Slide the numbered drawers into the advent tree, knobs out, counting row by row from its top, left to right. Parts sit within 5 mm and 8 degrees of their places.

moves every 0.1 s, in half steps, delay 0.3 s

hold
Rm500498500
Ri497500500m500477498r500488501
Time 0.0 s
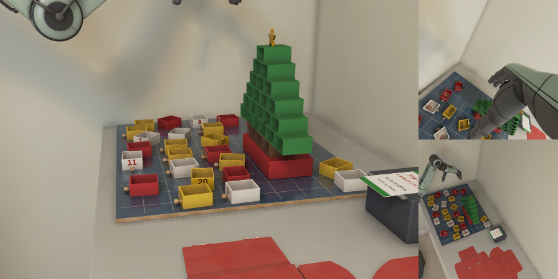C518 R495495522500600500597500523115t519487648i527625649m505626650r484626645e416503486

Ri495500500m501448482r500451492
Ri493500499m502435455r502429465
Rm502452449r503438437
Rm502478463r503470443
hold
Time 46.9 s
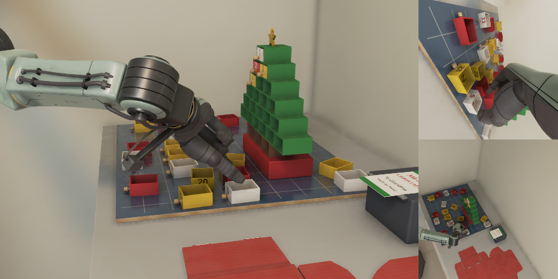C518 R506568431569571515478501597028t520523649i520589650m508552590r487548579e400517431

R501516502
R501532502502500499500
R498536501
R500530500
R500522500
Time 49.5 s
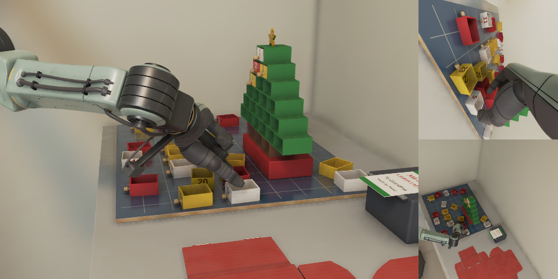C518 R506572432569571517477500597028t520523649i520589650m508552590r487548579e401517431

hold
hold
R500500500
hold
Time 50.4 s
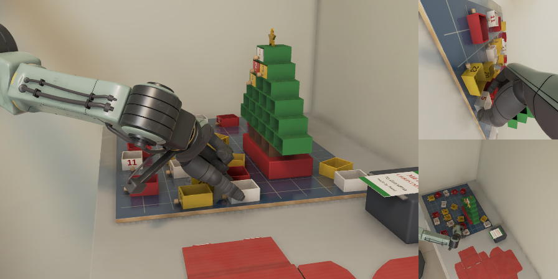C518 R506576432569571517477500597028t520523649i520589650m508552590r487548579e402516430

R500474500
R500484500
R500492500
hold
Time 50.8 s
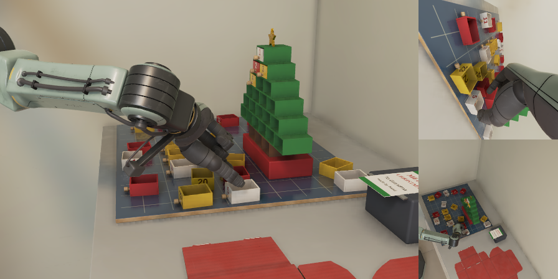C518 R506569431569571517477500597028t520523649i520589650m508552590r487548579e401517431

hold
R501516502
R501532502498502501500
R500534500
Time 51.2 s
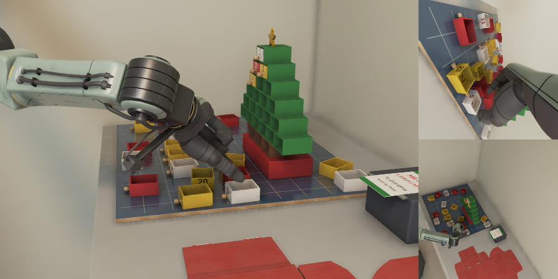C518 R506568431569571517477500597028t520523649i520589650m508552590r487548579e401517431

R500530500
R500522500
R500514500
hold
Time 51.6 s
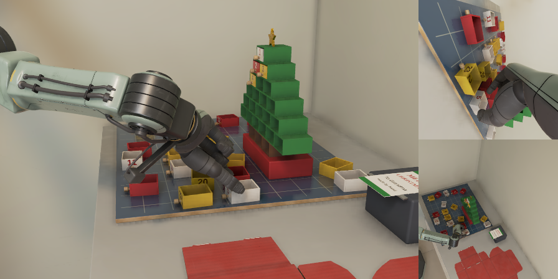C518 R506573432569571516477500597028t520523649i520589650m508552590r487548579e401517431

hold
hold
hold
R500486500
R500474500
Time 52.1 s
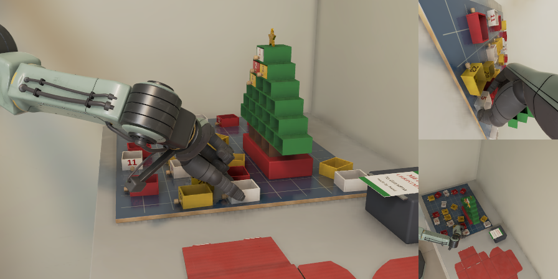C518 R506577432569571516478500597028t520523649i520589650m508552590r487548579e402516431

R500466500
R500466500
R500474500
R500484500
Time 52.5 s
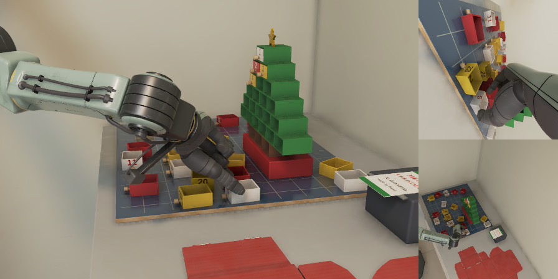C518 R506573432569571515478501597028t520523649i520589650m508552590r487548579e401517431

hold
hold
hold
R500516500502500499500
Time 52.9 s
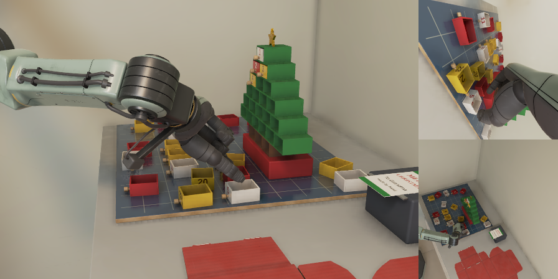C518 R506568432569571515477501597028t520523649i520589650m508552590r487548579e400517431

R500532500
R500534500
R500530500
R498522501
R498512501
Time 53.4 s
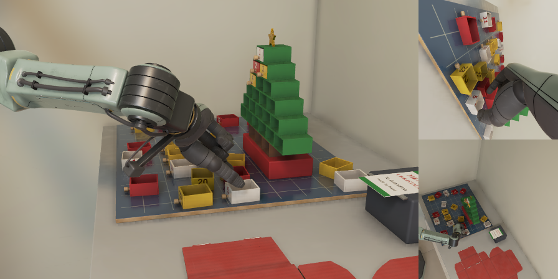C518 R506571432569571516477500597028t520523649i520589650m508552590r487548579e401517431

R500506500
hold
hold
hold
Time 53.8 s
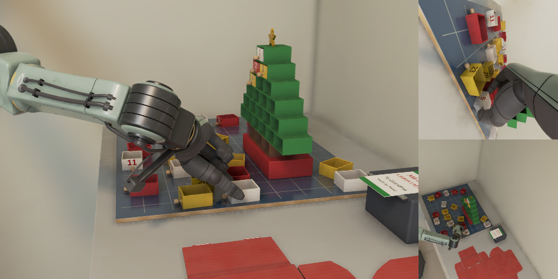C518 R506577432569571516477500597028t520523649i520589650m508552590r487548579e401517430

R500486500
R500472500
R500466500
R500466500
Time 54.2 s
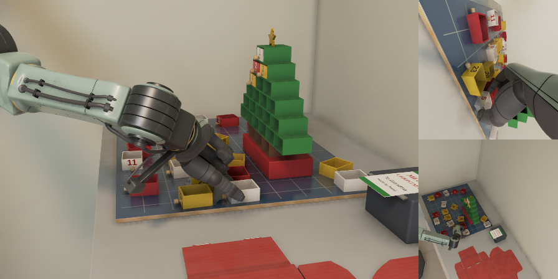C518 R506577432569571516477500597028t520523649i520589650m508552590r487548579e402516430

R500474500
R500484500
R500492500
hold
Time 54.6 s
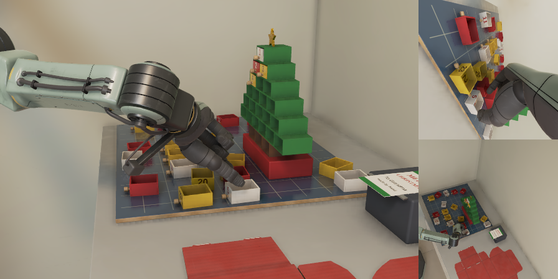C518 R506569431569571516478500597028t520523649i520589650m508552590r487548579e401517431

hold
R501516502
R501532502
R498536501
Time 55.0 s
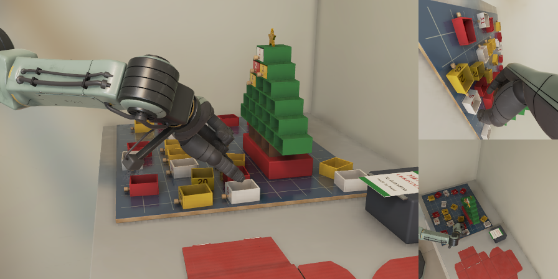C518 R506568431569571516477500597028t520523649i520589650m508552590r487548579e400517431

R500532500
R500524500
R500512500
hold
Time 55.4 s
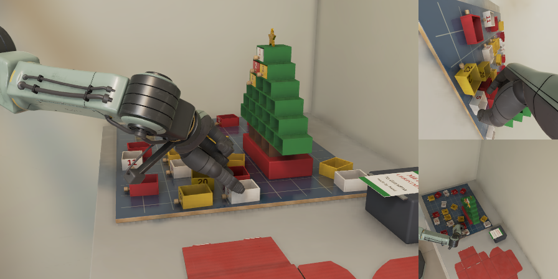C518 R506573432569571516477500597028t520523649i520589650m508552590r487548579e401517431

R498502501
hold
R500500500
R500496500
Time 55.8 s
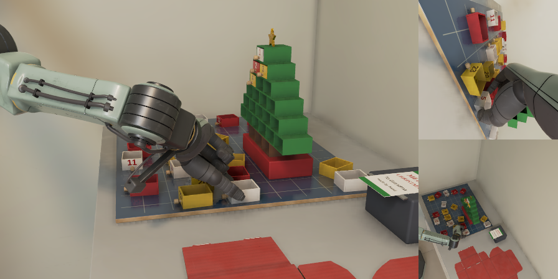C518 R506577432569571516477500597028t520523649i520589650m508552590r487548579e402516430

R500486500
R500474500
R500466500
R500468500
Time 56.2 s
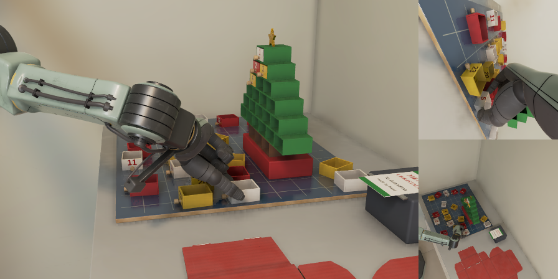C518 R506577432569571516477500597028t520523649i520589650m508552590r487548579e401517431

R500474500
R500484500
R500492500
hold
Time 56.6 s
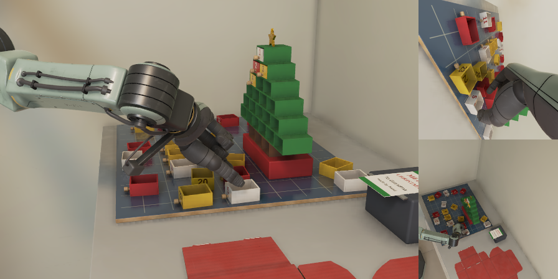C518 R506570432569571516478500597028t520523649i520589650m508552590r487548579e400517431

hold
hold
R501516502
R501534502
R500536500500498500500
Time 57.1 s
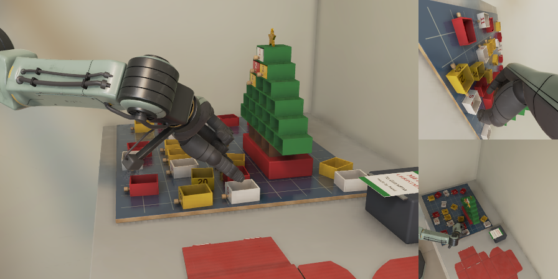C518 R506568432569571516477500597028t520523649i520589650m508552590r487548579e400517431

R499530498
R500522500
R500514500
R500506500
